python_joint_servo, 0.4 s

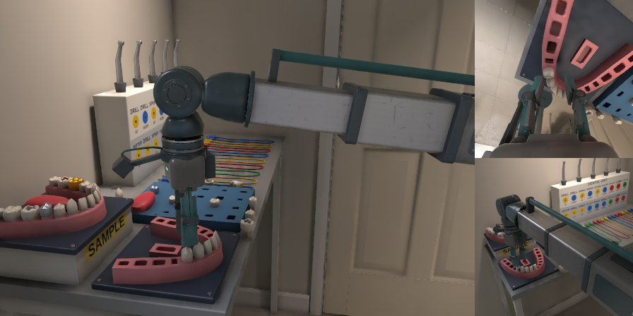R joints -10 98 119 123 0 -97 -20, 736 125 938, 1 0 -100, 50 -86 0, 35. Torso joints 584. Base. Camera 538 674 1241, 19 -94 -30, -98 -20 -1
arm.servo_j([-0.179, 1.702, 0.119, 0.123, 0.000, -1.692, -0.347])
arm.gripper.move(0.035)
torso.move(0.584)
base.move(0.000, 0.000, 0.000)

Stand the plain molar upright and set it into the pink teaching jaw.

arm.servo_j([-0.045, 1.696, 0.130, 0.134, -0.072, -1.786, -0.619])
arm.gripper.move(0.036)
